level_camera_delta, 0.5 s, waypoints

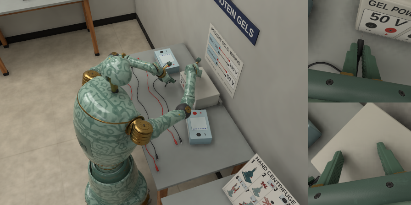R 262 1369 1417, 19 76 63, 96 0 -29, 59. L 117 1439 1423, 61 76 22, 33 1 -94, 10. Base. Camera 1495, -1 76 65, 100 1 0

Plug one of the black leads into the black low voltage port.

R500511502499500500501 L509503497500501499491 B500500500
